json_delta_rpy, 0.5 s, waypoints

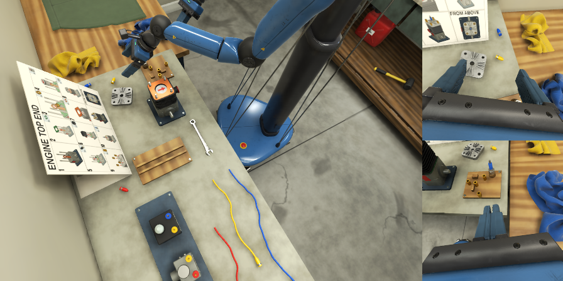R 452 -148 128, 62 44 -64, 58 -82 0, 4. L 658 55 137, 72 5 -69, 6 -100 0, 94. Base. Camera 398 713 853, -6 -39 -92, -100 8 3

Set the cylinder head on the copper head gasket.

{"right": {"position": {"x": 0.1, "y": 0.5, "z": 0.0}, "grip": 0.07}, "left": {"position": {"x": 36.9, "y": 61.9, "z": -87.1}, "rotation": {"roll": -0.4, "pitch": 2.1, "yaw": -2.7}}}
